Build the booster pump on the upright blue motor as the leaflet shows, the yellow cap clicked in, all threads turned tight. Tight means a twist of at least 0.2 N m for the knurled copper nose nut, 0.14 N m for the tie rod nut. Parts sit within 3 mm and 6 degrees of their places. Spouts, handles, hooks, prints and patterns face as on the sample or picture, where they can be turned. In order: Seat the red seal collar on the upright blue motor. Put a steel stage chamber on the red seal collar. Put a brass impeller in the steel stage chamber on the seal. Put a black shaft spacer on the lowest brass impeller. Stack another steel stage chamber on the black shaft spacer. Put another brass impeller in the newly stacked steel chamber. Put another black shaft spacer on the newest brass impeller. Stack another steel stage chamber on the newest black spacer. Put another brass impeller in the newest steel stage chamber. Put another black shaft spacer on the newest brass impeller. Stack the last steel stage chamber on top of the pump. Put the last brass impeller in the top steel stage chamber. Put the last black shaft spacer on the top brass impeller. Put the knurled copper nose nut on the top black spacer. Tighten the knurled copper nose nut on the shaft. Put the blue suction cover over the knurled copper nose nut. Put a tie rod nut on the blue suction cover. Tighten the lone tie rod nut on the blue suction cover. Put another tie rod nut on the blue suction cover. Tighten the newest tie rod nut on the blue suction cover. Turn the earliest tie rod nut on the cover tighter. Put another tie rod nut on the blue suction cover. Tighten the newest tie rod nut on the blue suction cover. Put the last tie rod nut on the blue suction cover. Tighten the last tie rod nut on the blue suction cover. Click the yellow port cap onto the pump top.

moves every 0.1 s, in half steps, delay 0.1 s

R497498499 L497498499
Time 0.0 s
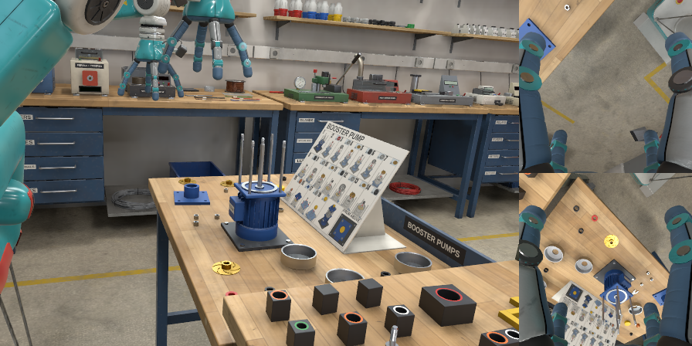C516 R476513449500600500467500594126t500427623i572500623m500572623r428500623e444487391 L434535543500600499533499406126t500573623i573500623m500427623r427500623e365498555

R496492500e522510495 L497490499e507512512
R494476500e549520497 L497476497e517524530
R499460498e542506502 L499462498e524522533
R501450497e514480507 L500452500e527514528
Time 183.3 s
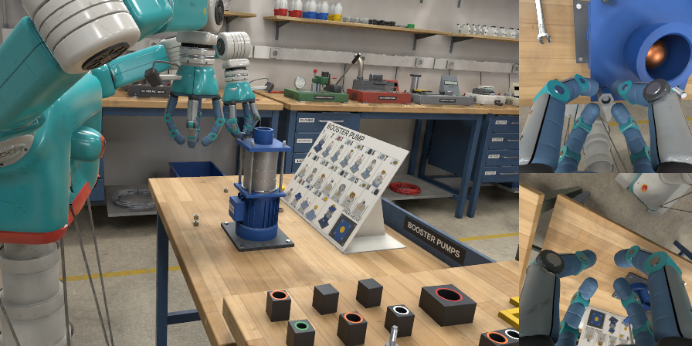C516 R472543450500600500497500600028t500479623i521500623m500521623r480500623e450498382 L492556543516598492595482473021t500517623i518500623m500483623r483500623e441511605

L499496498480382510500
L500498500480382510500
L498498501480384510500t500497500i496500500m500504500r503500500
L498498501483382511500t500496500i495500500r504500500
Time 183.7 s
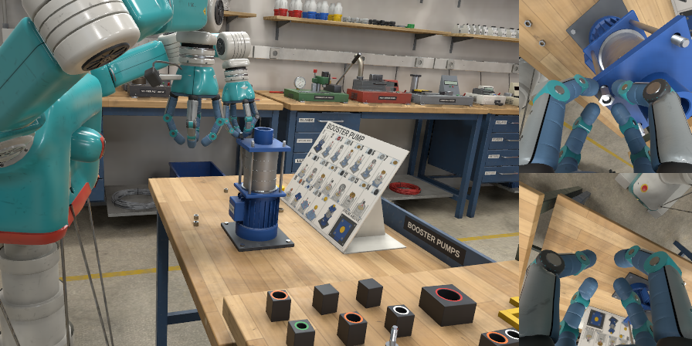C516 R472543450500600500497500600028t500479623i521500623m500521623r480500623e450498382 L492556543516598492581491557021t500517623i518500623m500483623r483500623e440508605

L497498499486390512500i495500500m500505500e498482490
L499500498493432509500t500496500i495500500m500505500r504500500
L499500498499476507500t500496500i495500500m500505500r499500500
L500500500t500498500i494500500m500505500r499500500
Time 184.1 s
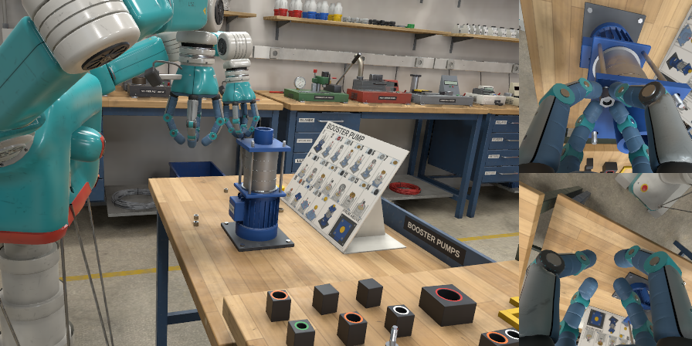C516 R472543450500600500497500600028t500479623i521500623m500521623r480500623e450498382 L492556543514599494521503598012t500513623i513500624m500488623r486500623e440505602

L500498500501500502500t500499500i497500499m500502499r502500499
Lt500494497i490500495m500509495r510500496
Lt500489494i484500490m500516490r517500492
L500500500502508499500t500489493i483500489m500516490
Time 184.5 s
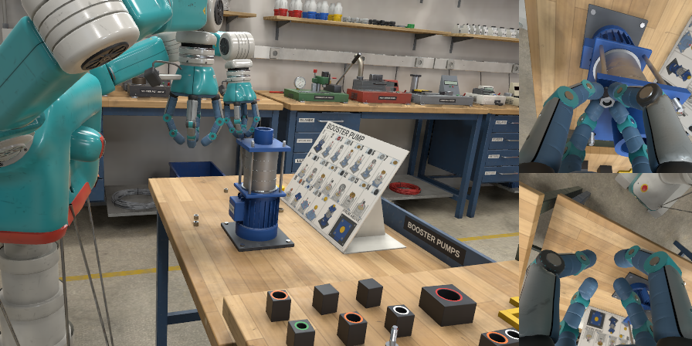C516 R472543450500600500497500600028t500479623i521500623m500521623r480500623e450498382 L492556543512599494520504598009t500512623i511500624m500490623r487500623e440505602

L498498501507550495500t500487492i481500487m500518488r518500490
L500498500510594494500t500486491i478500485m500520486r520500487
L501498502514612492500t500485491i478500485m500521486r521500487
L501498502514616492500t500483490i477500484m500521486r522500486
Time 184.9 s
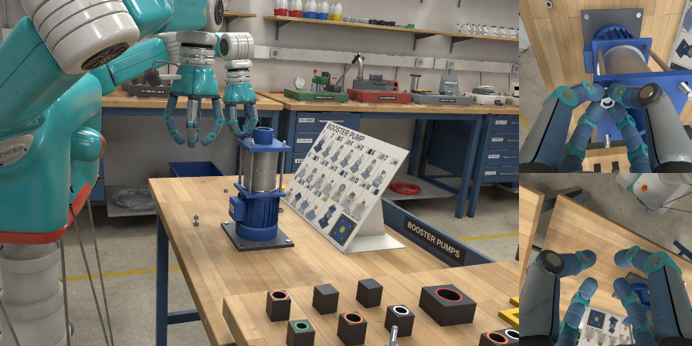C516 R472543450500600500497500600028t500479623i521500623m500521623r480500623e449498382 L492556543512599494563497578007t500512623i510500623m500491622r488500622e441508603

L501498502514618492500i476500484m500521486
L502498499514618492500t500482489
L502498499513618490500i477501484r522501486e504510500
L502498499513618490500i477501484
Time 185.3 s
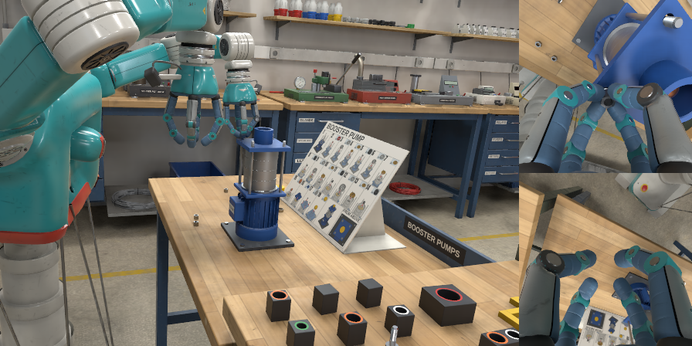C516 R472543450500600500497500600028t500479623i521500623m500521623r480500623e449498382 L492557543512599494599488501007t500512623i510500623m500492622r489500622e442511603

L501496497513618490500
L501496497516618491500
L500498496516618491500i477501484m501520487r521501487
L500498496514618492500i477501484m501520487r521501487
